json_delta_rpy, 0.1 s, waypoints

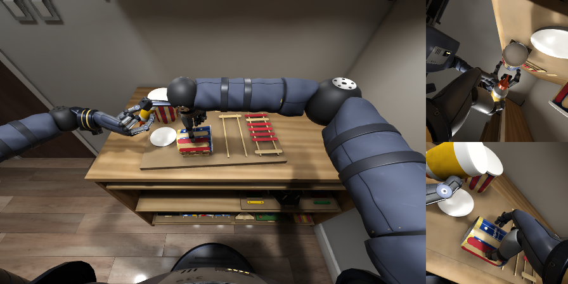R 519 82 117, -9 -7 -99, 99 6 -10, 69, tips 15 5 124, 23 89 126, 6 89 125, -10 40 66, -22 39 60. L 522 226 193, 65 -75 15, 66 64 38, 29, tips 15 -23 125, 24 -67 125, 6 -69 126, -10 -43 55, -22 -42 50. Base. Head 1 50. Camera 127 2 522, 64 1 -77, 2 -100 0

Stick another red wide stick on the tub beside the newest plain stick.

{"right": {"position": {"x": -0.9, "y": -0.4, "z": -6.1}, "grip": 0.73, "thumb": {"thumb_x": -0.3, "thumb_y": -1.3, "thumb_z": -0.4}, "index": {"index_x": 0.0, "index_y": -0.2, "index_z": 0.0}, "middle": {"middle_x": 0.1, "middle_y": 1.0, "middle_z": 0.0}, "ring": {"ring_x": 0.0, "ring_y": 0.0, "ring_z": 0.1}, "little": {"little_x": 0.2, "little_y": 0.1, "little_z": 0.0}}, "left": {"position": {"x": -0.1, "y": -0.2, "z": 0.1}, "rotation": {"roll": 0.0, "pitch": 0.2, "yaw": 0.0}, "grip": 0.16, "thumb": {"thumb_x": 0.4, "thumb_y": -10.1, "thumb_z": -2.0}, "index": {"index_x": -0.7, "index_y": 4.8, "index_z": -1.1}, "middle": {"middle_x": -0.3, "middle_y": 5.1, "middle_z": -1.2}, "ring": {"ring_x": -0.1, "ring_y": -0.2, "ring_z": -0.1}, "little": {"little_x": 0.4, "little_y": 0.0, "little_z": -0.1}}, "base": {"forward": -0.1, "left": 0.0, "turn_left": 0.0}, "head": {"pan": -0.1, "tilt": 0.0}}
